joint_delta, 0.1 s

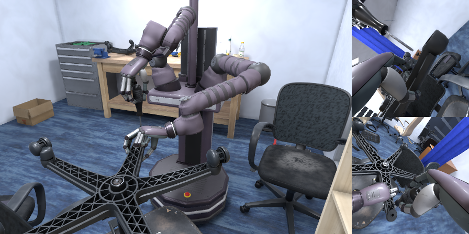R joints -72 62 -67 86 11 43 45, 649 -13 1081, -2 0 -100, 90 -44 -2, 27, tips 23 19 140, 23 61 141, 5 60 140, -9 37 57, -23 36 52. L joints 38 72 60 89 -4 13 -100, 723 2 884, 46 -45 -77, -19 80 -57, 44, tips 15 -9 140, 24 -67 142, 5 -70 141, -9 -36 58, -23 -36 52. Torso joints 541. Camera 1364 404 1370, -86 -32 -41, -34 94 0

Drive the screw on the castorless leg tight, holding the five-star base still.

R586310671572464349146485t496526493i498486495m500491496r500500500l500500500 L498497498500500499501485t498469493i498514496m499516495r500500500l500500500
